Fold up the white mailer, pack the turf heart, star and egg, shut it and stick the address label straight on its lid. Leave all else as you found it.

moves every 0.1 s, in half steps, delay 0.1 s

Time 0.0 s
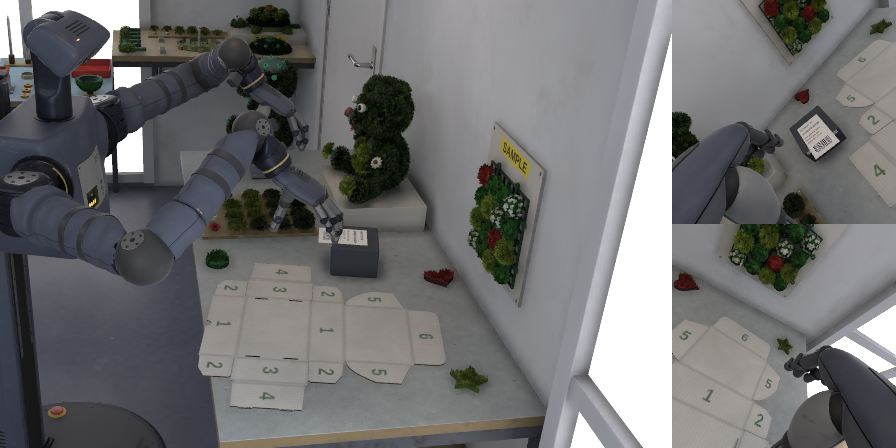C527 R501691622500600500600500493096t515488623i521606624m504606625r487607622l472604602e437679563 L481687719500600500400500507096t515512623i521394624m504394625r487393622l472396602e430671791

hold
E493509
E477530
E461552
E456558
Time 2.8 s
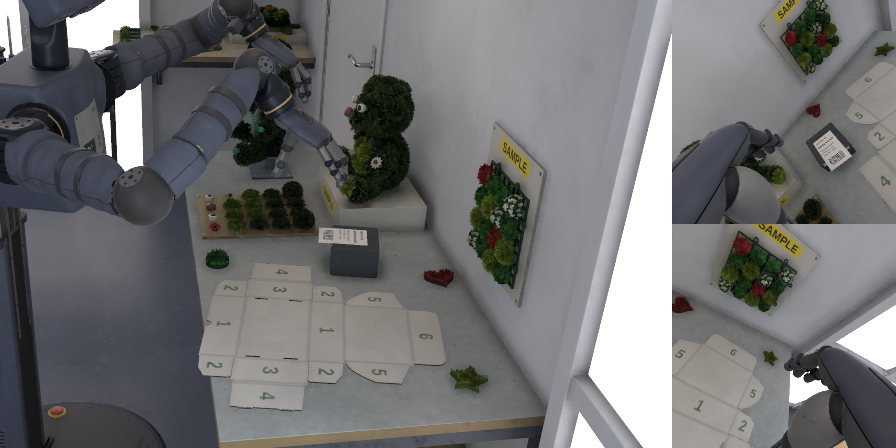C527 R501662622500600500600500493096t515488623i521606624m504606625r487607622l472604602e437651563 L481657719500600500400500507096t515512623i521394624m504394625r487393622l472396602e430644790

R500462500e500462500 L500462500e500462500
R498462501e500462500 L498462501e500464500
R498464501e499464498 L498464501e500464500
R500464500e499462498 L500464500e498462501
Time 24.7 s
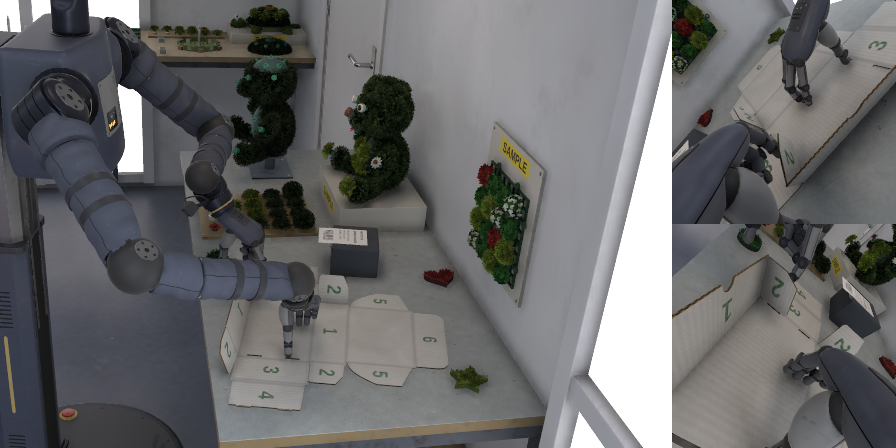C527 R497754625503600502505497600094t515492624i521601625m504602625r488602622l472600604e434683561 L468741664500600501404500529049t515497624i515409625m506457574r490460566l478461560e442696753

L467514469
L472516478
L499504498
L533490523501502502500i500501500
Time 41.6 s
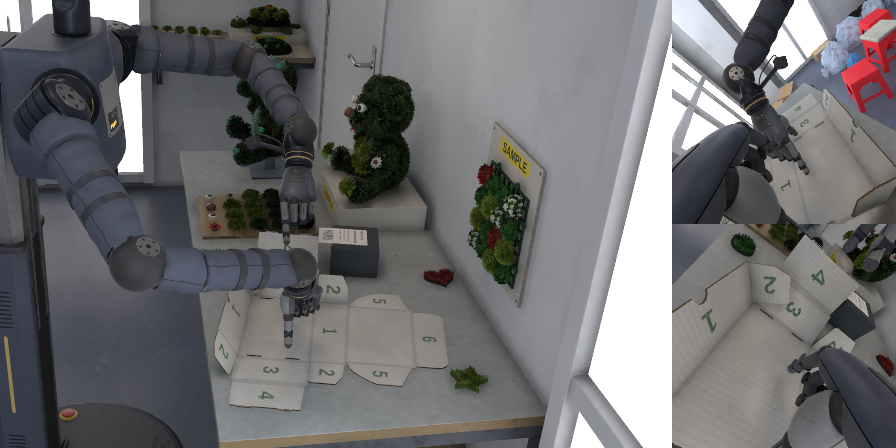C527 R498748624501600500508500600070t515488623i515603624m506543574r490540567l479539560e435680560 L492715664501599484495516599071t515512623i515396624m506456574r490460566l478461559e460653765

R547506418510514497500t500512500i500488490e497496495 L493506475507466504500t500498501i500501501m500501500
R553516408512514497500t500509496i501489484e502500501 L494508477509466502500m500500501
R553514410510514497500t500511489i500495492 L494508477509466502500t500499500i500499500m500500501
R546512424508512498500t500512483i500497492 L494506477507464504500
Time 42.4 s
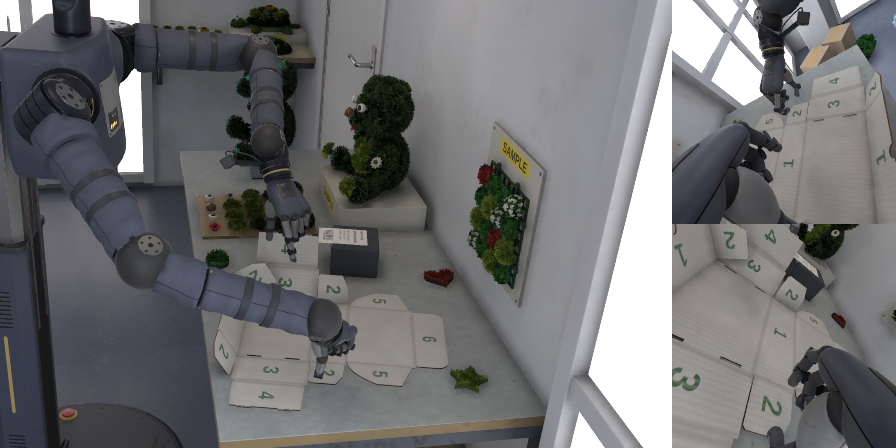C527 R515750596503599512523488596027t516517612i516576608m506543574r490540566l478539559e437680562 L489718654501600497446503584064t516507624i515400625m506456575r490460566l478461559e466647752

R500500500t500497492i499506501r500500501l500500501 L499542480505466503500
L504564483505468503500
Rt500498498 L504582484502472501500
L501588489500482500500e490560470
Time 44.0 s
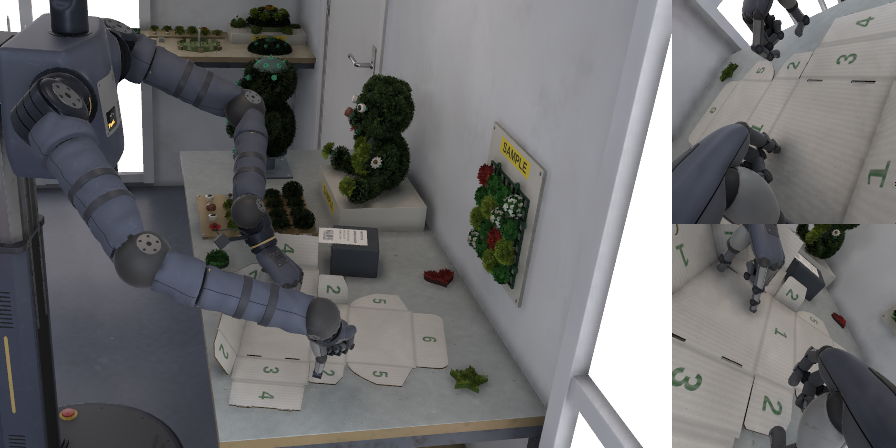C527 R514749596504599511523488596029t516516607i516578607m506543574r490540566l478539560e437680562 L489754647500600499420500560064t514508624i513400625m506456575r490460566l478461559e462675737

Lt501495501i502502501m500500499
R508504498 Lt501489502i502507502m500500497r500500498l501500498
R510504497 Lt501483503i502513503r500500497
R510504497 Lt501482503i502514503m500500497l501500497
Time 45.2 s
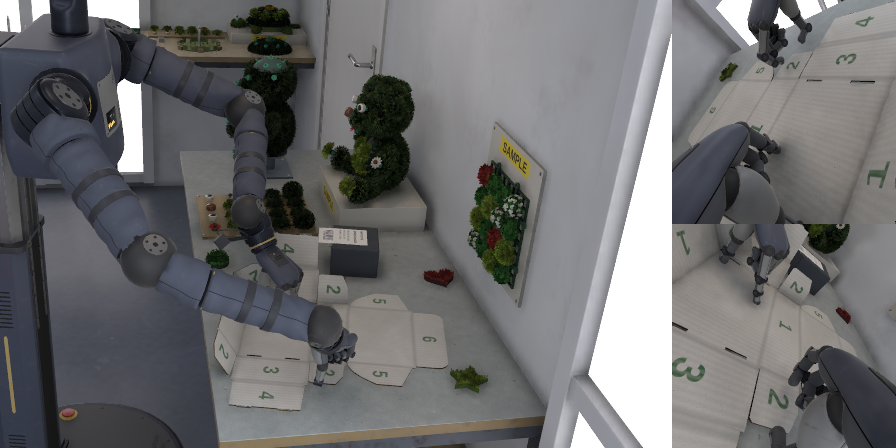C527 R515755595503599510524490597029t516516607i516578607m506543574r490540566l478539560e439681565 L489754647500600500420500560063t513507624i513401625m506456566r490459558l479460553e462675736

R504526501 Lt502481503m500499498r499499498
R505520505 Lt501482503i502515503l500499499
R505512511 Lt501484503i502513503m500499499r499499499
R505510517 Lt501486502i502512503r500498499
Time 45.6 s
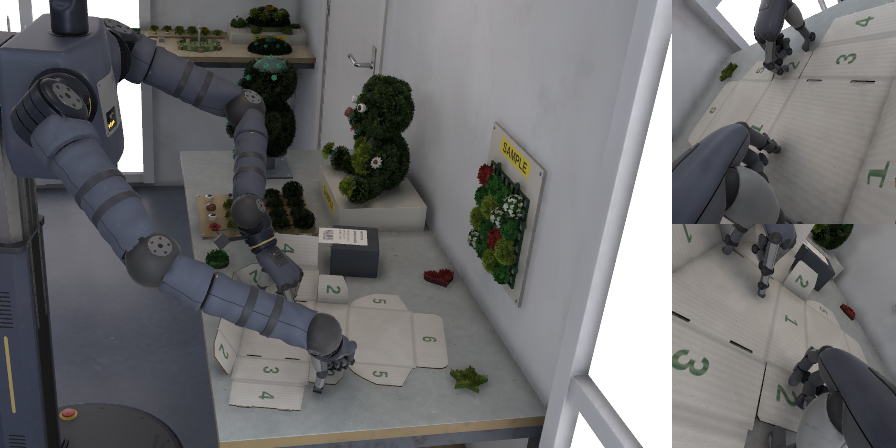C527 R515758596503600510524490597029t516516607i516578607m506543574r490540566l478539560e440683568 L489754647500600500420500560064t513506624i513400625m506455563r490458556l478458551e462675736

R505502513 Lt502485502i503513503
R504498507 Lt502483502i503515503
R503502497 Li503514503
R504508491t501502499 Lt502483503i503513503
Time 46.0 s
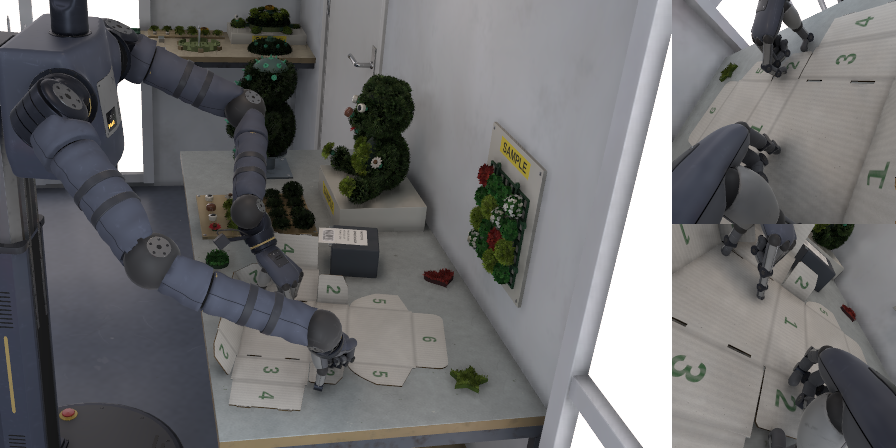C527 R515758597503600509524490597031t515515607i516578607m506543574r490540566l478539560e440683568 L489754647500600500420500560064t513507624i513401625m506455563r490457556l478458551e462675736

R504512499 Lt502485503
R505508511 Li502512502
R505502513504500499500 Lt501486502
R504492509508500498500 Lt501484502i502513503
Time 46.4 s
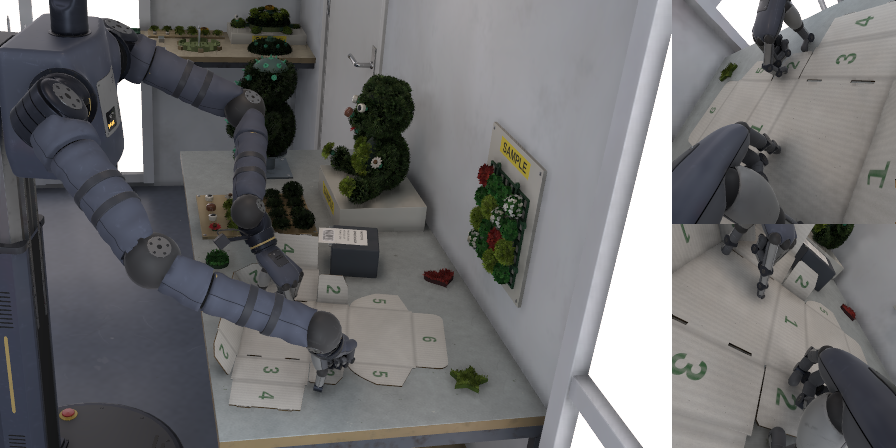C527 R515758597503599510524490597030t515515607i516578607m506543574r490540566l478539560e440684568 L489754647500600500420500560064t513507624i513400625m506455563r490457556l478458551e462675736

R504482509510500499500 Lt502484502
R505476511510500499500 Lt502488502i503510502
R505474513514500498500e495492489
R505472517518498497500t501503499 Lt502487502i503510502
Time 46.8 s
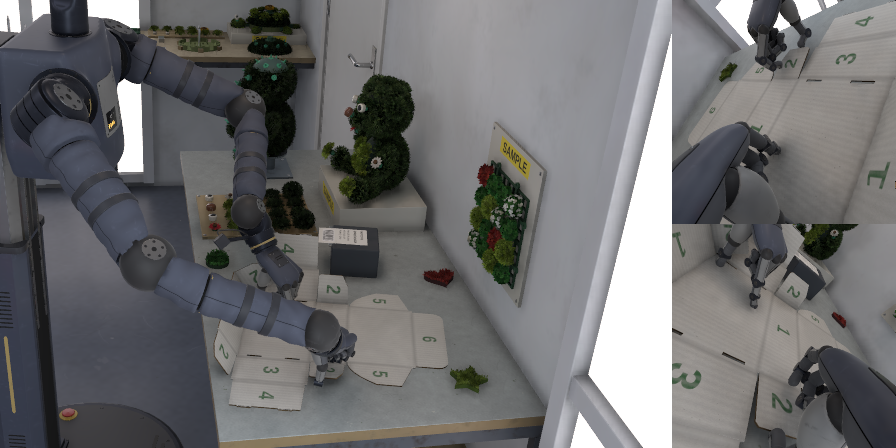C527 R515754598505599516524483596031t515514608i516578607m506543574r490540566l478539560e438684566 L489754647500600500420500560064t513508624i513402626m506455563r490457556l478458551e462675736

R504470524521500494500
R504468530525500493500
R505472542528498495500t502504498
R505480552528500495500 Lt502487503i502507502
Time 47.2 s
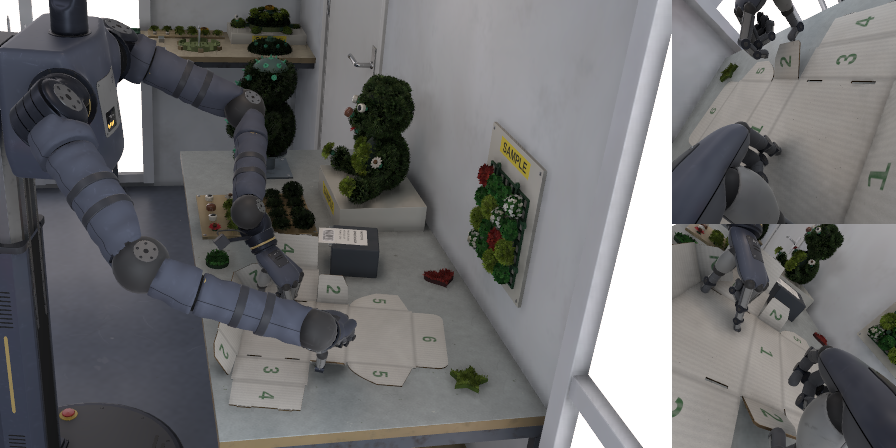C527 R515745601509594532522467592030t516515607i516578607m506543574r490540566l478539560e436683564 L489754647500600500420500560064t513508624i513403626m506455563r490457556l478458551e462675736

R505496567520500497500 Lt502488503
R505516573510498499500 Li502506502
R506534573499498502500t500496501 Lt502488502i502509502
R510536563491500504500t500496501 Lt502485502i503513502
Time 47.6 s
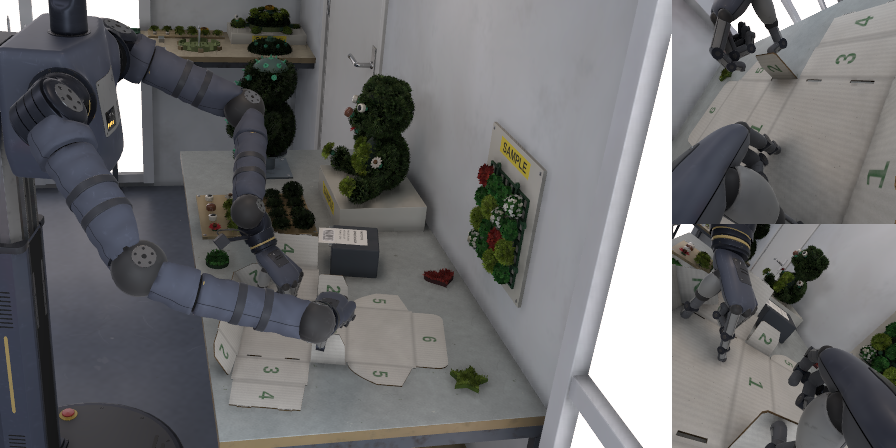C527 R515743615511591541521458588026t517520606i516578607m506543574r490540566l478539560e435686566 L489754647500600500420500560063t513507625i513401625m506455563r490457556l478458551e462675736

R507536550483500504500t499496501e515500517 Lt501482503i502515503
R506540538481500505500e517496516 Lt501482503
R506542525483502504500 Lt501483502i502512502
R507534513486500503500t500502500i500497500 L496536509i502513502
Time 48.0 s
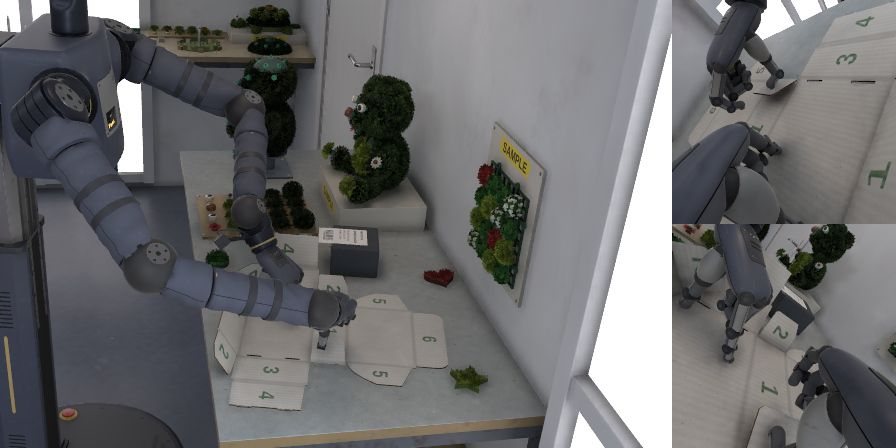C527 R516751625508595529522470593030t516516607i516578607m506543574r490540566l478539560e439688571 L489754647500600500420500560063t514507624i513403626m506455563r490457556l478458551e462675736

R507506494492498502500t500504499m500500499r500500499 Lt501482502
R509478477496496501500t500510498i501492498m500500497r500500497l501500498
R510466468498496500500t501516496i502485495 L495538512t501485503i502510502
R510468468497496503500t502517495i503484494m500500497r500500497l501501497 Lt501487503i502508502
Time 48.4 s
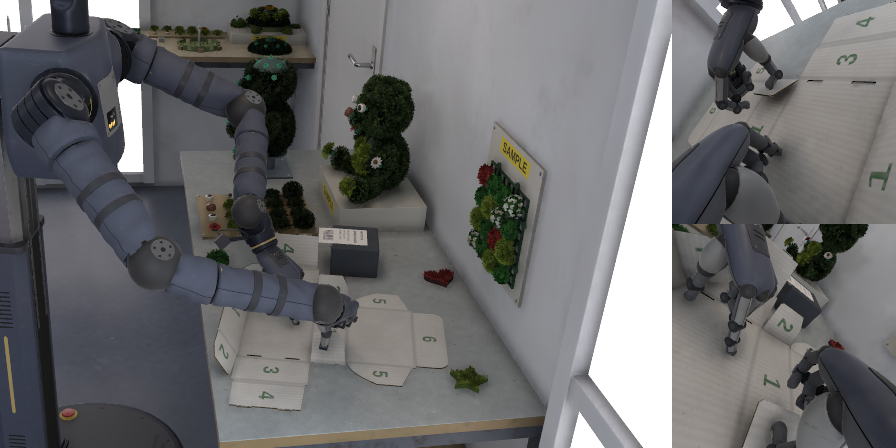C527 R517750623506597524521475595020t516522606i517572606m506544573r490540564l479539558e440686571 L489754647500600500420500560062t514507624i513404626m506455563r490457556l478458551e462675736

R512484466490492503500t502516495i503486495m500500497r500500497 Lt501489502i502506501
R514500465485488504500t501510498i501492499m500500497r500500497l501500498 Lt501488502i502508502
R516508465481488505500t501502501i500498502m500500497r500500497l500500498 Lt501485502i502512502
R517510463478488504500t499486506i498506507m500500505r500500505l500499504
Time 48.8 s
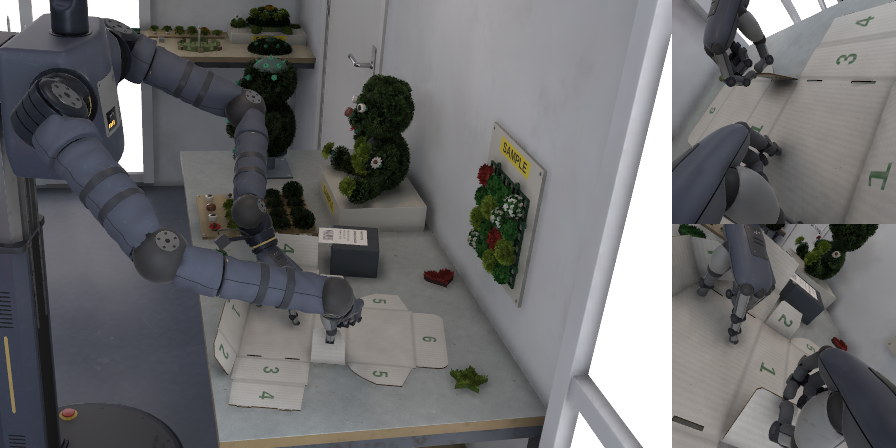C527 R518746615503599516515484598000t518540601i520557601m506544569r490540561l479540556e443682570 L489754647500600500420500560062t514506625i513403626m506455563r490457556l478458551e462675736

R516518457476488504500t499487505i498509506m500500503r500500503l500500502 Li502512502
R513526455478490504500t499493503i498507507m500500505r500500505l500499504 L496538509t501487502i502511502
R509532465485494504500t500504499i499501505m500500501r500500501l500500501
Rt501512496i500494504m500500499r500500499l500500499 Lt501489502i502509502
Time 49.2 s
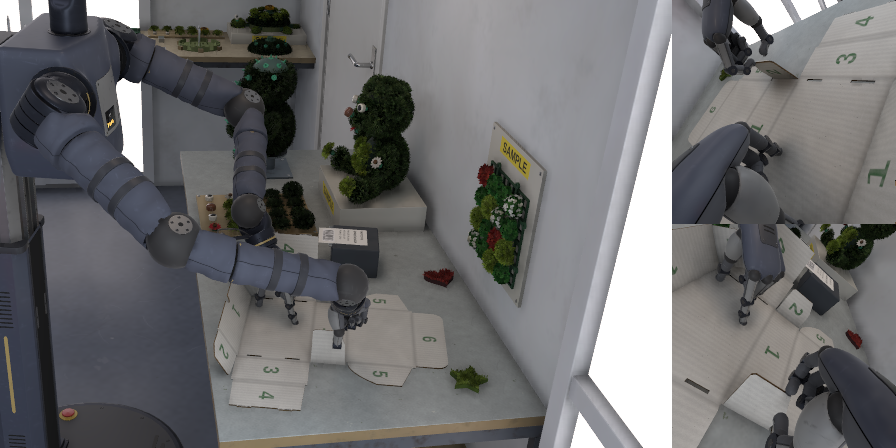C527 R521744609502600502507498600008t517529606i519562600m506543573r490540565l479539559e449677574 L489754647499600500420499560059t514504625i514404626m506455563r490457556l478458551e462674736

Rt502518491i501489501m500500497r500500497l501500497
Rt502517491i501491502m500500497r500500497l501500497
Rt499493503i497511511m500500502r500500502l500500502 Lt501488502
Rt499494503i497509511m500500504 Lt501486502i502510502
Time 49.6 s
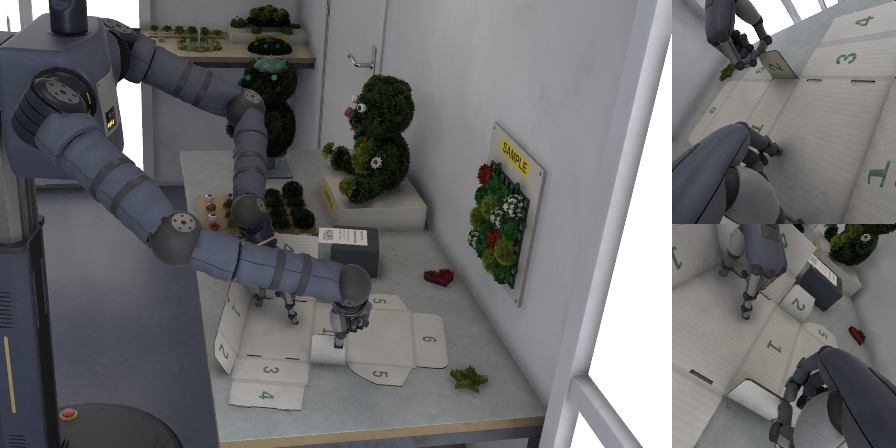C527 R521745607501600500507500600000t518539603i521552597m506543570r490540563l479539556e450676574 L489754647500600500420500560059t514504625i514404626m506455563r490457556l478458551e462675736

Rt500499501i498505509m500500501r500501501l500500501 Li502511502
Rt501508497i500495500m500500497r500500497l501500497 Lt501485502
Rt501510496i502490496r500500497l501500497 Li502511502
Rt500499501i500501501m500500502r500500502l500500502
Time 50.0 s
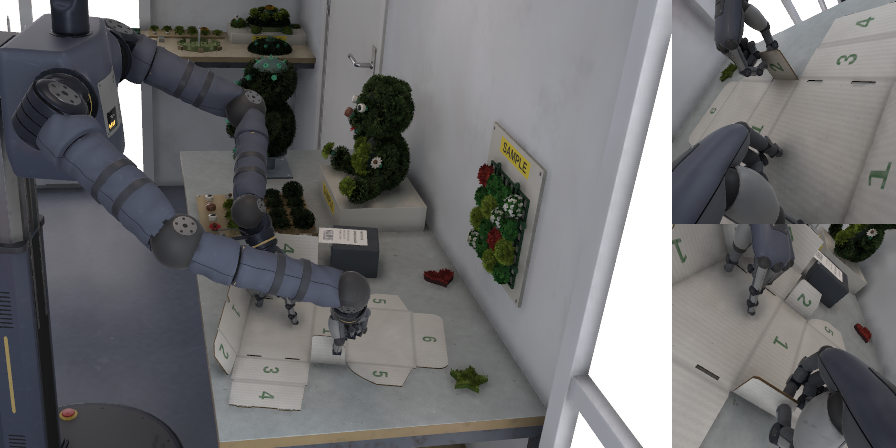C527 R521748607500600500507500600000t518539604i519555605m506543571r490540563l479539557e449677575 L489754647500600499420500560060t514505625i513405627m506455563r490457556l478458551e462675737

Rt500500501i500500501m500500501r500500501l500500501
Rt500503499i500497499m500501498r500501498l500501499
Rt501512494i502489494m500500497r500500497
Rt501513493i502488493m500500497r500500497l501501498
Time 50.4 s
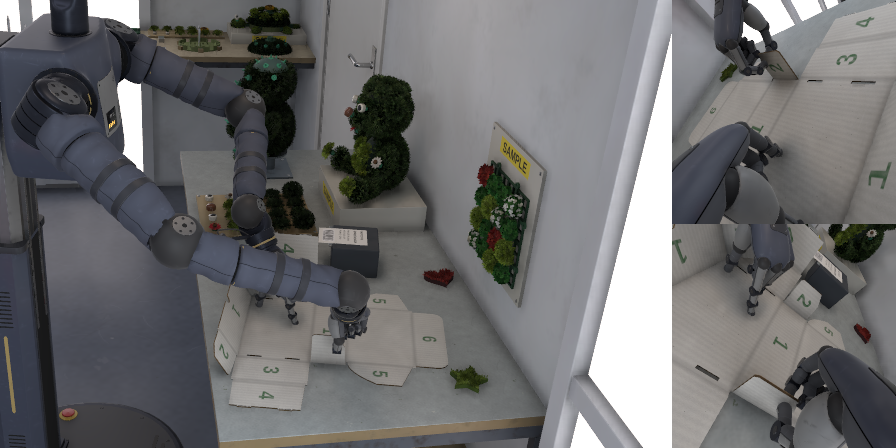C527 R521748607500600500507500600000t518539604i519555606m506544570r490541563l479540557e449677575 L489754647500600500420500560060t514505625i513405627m506455563r490457556l478458551e462675736

Rt501507496i502493496m500500497r500500497l501501498
Rt501508496i502491496m500500497l500500498
Rt501509495i501490495m500500497r500500497l500500498
Rt501512494i500488493m500500497r500501497l500500498
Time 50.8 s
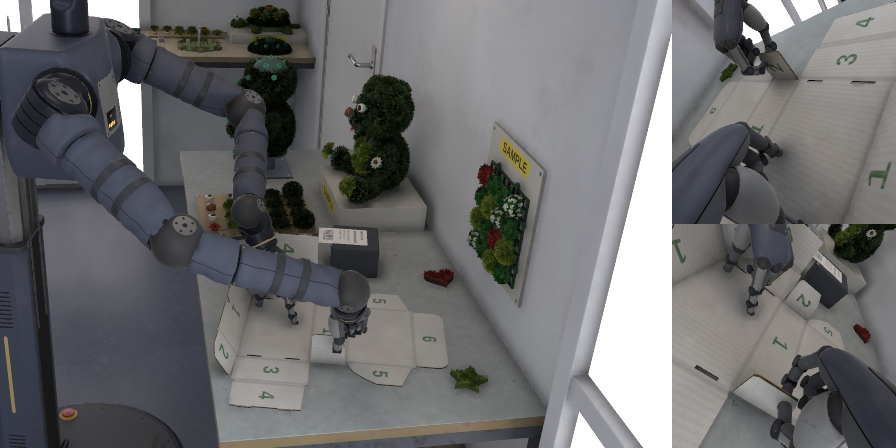C527 R521748607500600500507500600000t519540604i522555607m507543566r491541559l479540554e449677575 L489754647500600499420500560060t514505625i513405627m506455563r490457556l478458551e462675737

Rt501514492i500486491l500501498
Rt503516490i502485489m500501498r499501498l500501498
R506504498t504518488i504483487r499501499
Rt504519487i504482486m500501499
Rr500502499
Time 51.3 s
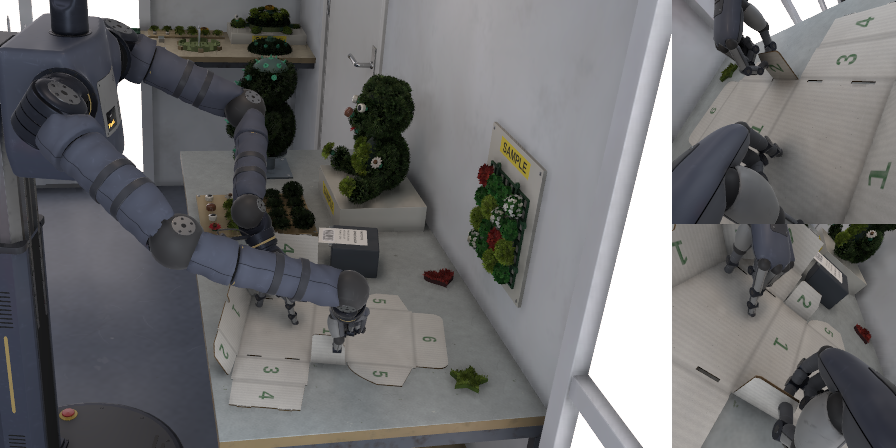C527 R520748607500600500507500600000t517540605i519555607m507544563r490542556l478542551e449677575 L489754647500600500420500560060t514505625i513405627m506455563r490457556l478458551e462675736

hold
hold
R493496498499500490500
R477486498499500480500e447494425
R464484497498500478500
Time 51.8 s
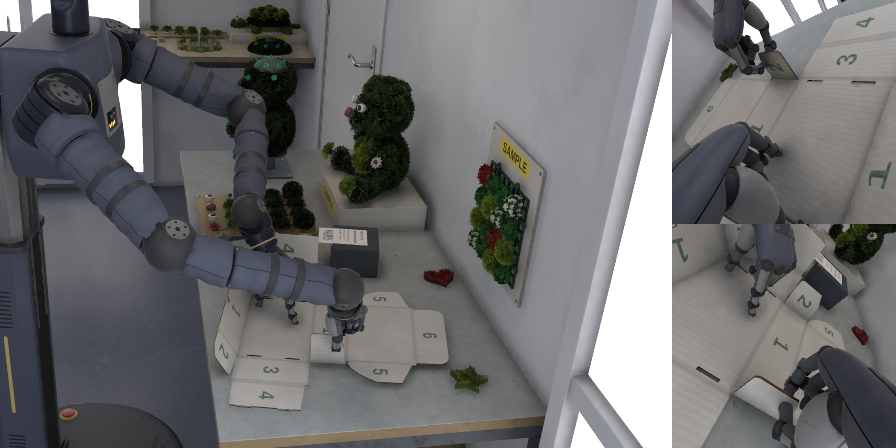C527 R519747607506600499507500600000t517541605i519555607m507545563r490543556l478542551e447678571 L489754647500600499420500560060t514505625i513405627m506455563r490457556l478458551e462675736

R459490500499500480500
R455496503499500480500
R455498503498498478500
R453506504498498478500
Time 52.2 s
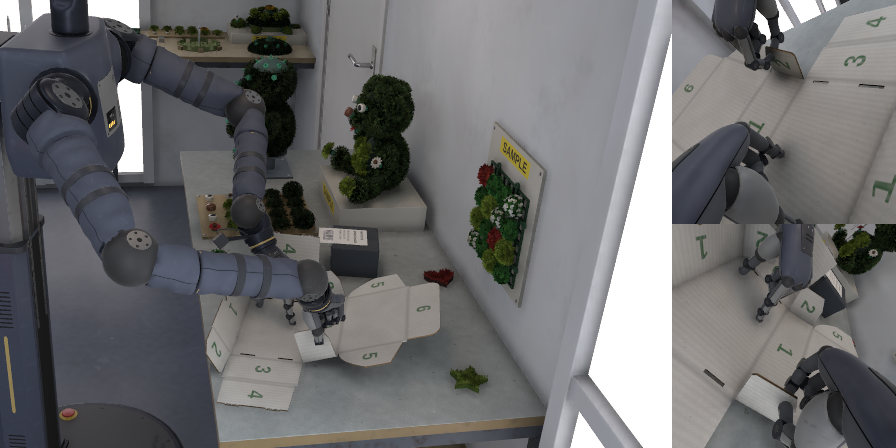C527 R512744606524597497507501600000t517541605i519555608m507545563r490543556l478542551e434676556 L489754647500600499421501561056t512503625i515409628m506455563r490457556l478458551e462675737

R454514506501498479500
R454524506499498480500
R455536503499498482500
R459542502498498484500 Lt503488501i499505500
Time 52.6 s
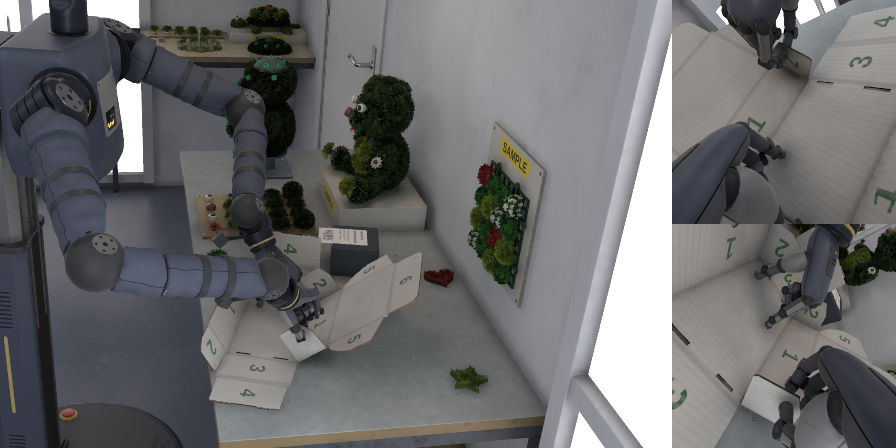C527 R504743607542591497507500600000t517541604i519555607m507545563r490543556l478542551e422674548 L488754647500600499421501561054t512502625i516410628m506455563r490457556l478458551e462675737

R463546501498498486500
R469554500499498488500
R477558498497498490500 Lt503490501i499504500
R489562499497498497500 Lt503493501i499502500
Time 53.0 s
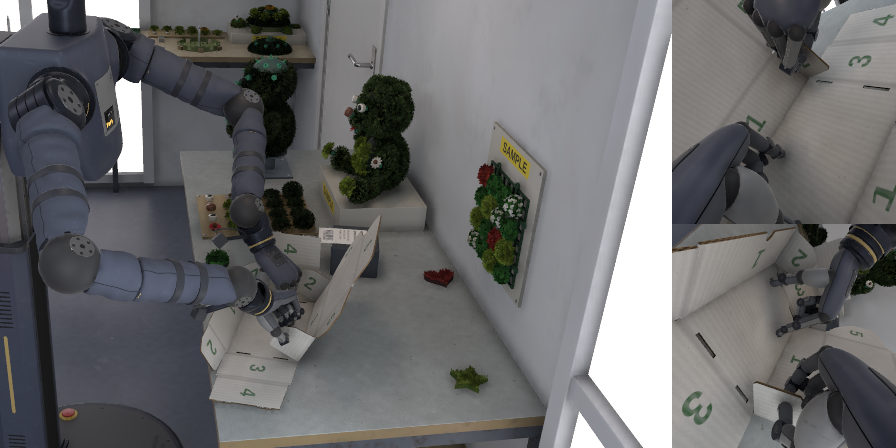C527 R496746608554584497507500600000t517540605i519554607m506546560r490543556l478542551e414674544 L488754647500600499421500561054t511501625i516409628m506455563r490457556l478458551e462675736

R503562497498500501500 Lt503495501i499501500
R511556495 Lt504498501i500499500
R515552496i504484489 Lt504500501i500498500m500500501r500501501
Lt504502500i500498499m500501502r500501502l501501502
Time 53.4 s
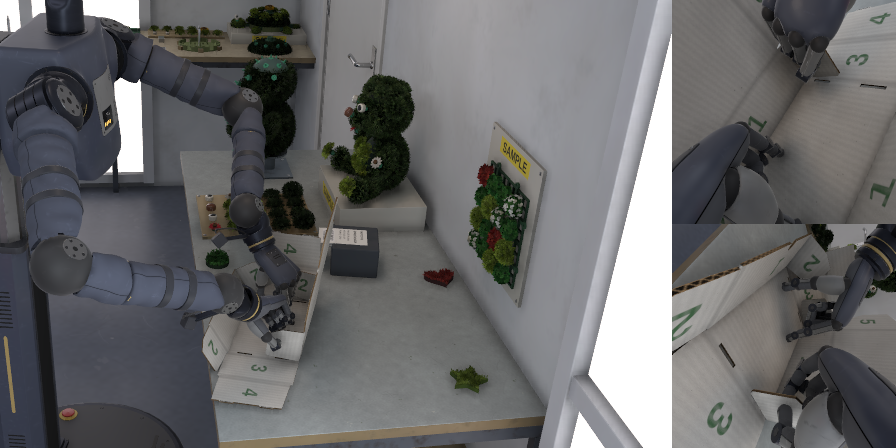C527 R494749608557582496507500600000t517538605i520552605m507545558r490543556l478542551e411675543 L487754647499600500420499561053t512499625i515406627m506455563r490457556l478458551e462674736

Lm500501503r500501503
Lt500494501i501505501
R511534495 Lt500491501i501506501m500499500r500500499
L502526508t500492501i501505501m500499498l500500499
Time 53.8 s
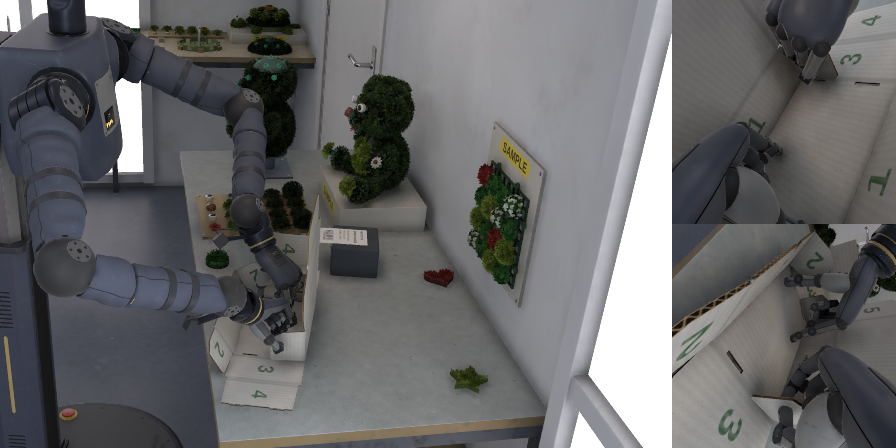C527 R495750608557582496507501600000t515538606i519552606m507545558r490543556l478542551e412675544 L488754647499600500420499560058t515503625i514404626m506456566r490458559l479459553e462675736

L502502510502502501500t500493501r500499498l500499498
L504468507i501504501e510472516
L506432500500504500500t499500500i500499500e519450516
L504412499t499510498i500488497m500501508r500502506l501502505e518442520
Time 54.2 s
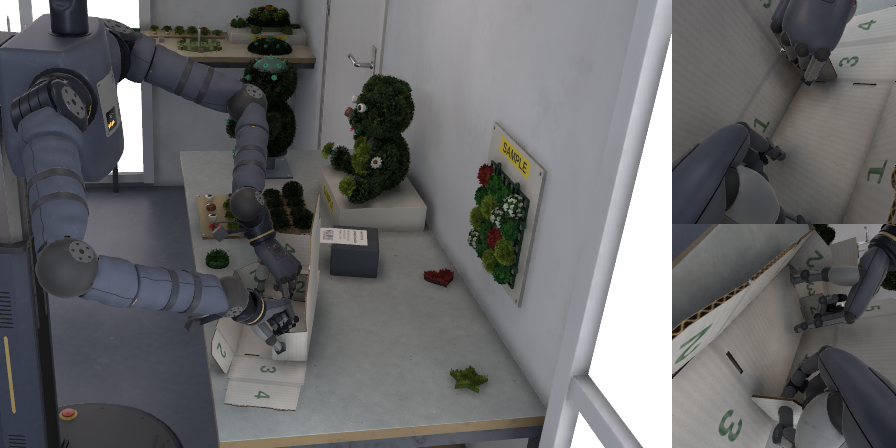C527 R496750608557582496507500600000t515537606i519552606m507545558r490543556l478542551e412676544 L488748649499600501421499561048t516497626i515412628m506455564r490457556l478458551e463672738

L501414506500500498500e512448524
L503448505m500500507
Lm500500505
Lr500500502l500500502
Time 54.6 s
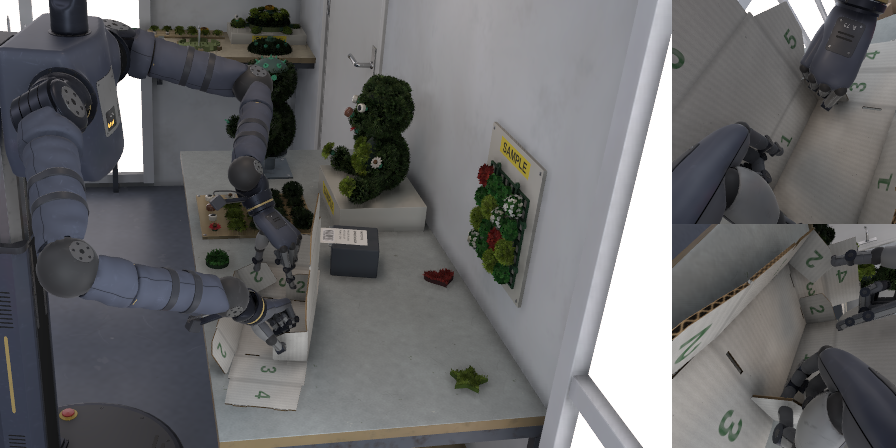C527 R496750608557582496507500600000t515538606i519552606m507545558r490543556l478542551e412676544 L487733650501600500421501561061t515506624i515405627m506456572r490459562l479460556e466662742

R506506499500500502500 L507504496
Lr500500502
L504502499r500500502l500500502
hold
